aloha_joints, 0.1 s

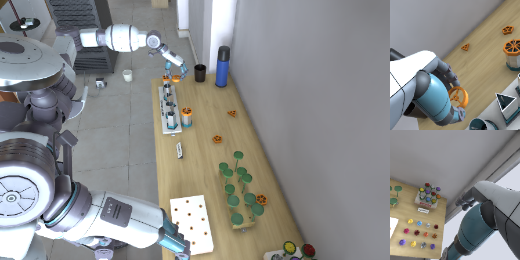R joints 120 90 -43 121 -87 113 -137, 406 -500 1446, 0 0 -100, 96 -27 0, 119, tips 21 -14 152, 30 130 154, 6 130 155. L joints 132 100 -115 106 92 -50 -12, 557 625 1026, 1 1 -100, -96 27 -1, 45, tips 21 -23 153, 34 -88 155, 9 -89 154. Torso joints 500. Base. Camera 473 -688 1931, 10 68 -72, 99 -15 0
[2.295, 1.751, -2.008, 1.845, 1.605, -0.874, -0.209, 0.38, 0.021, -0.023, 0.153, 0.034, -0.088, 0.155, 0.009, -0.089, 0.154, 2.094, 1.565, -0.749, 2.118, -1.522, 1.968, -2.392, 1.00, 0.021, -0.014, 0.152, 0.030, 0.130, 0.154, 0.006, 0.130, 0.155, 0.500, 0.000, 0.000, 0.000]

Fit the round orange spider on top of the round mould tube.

[2.310, 1.835, -1.975, 1.855, 1.728, -0.972, -0.442, 0.26, 0.022, -0.038, 0.151, 0.033, -0.080, 0.153, 0.009, -0.083, 0.152, 2.091, 1.565, -0.751, 2.119, -1.525, 1.966, -2.392, 1.00, 0.021, -0.014, 0.152, 0.030, 0.130, 0.154, 0.006, 0.130, 0.155, 0.500, 0.000, 0.000, 0.000]
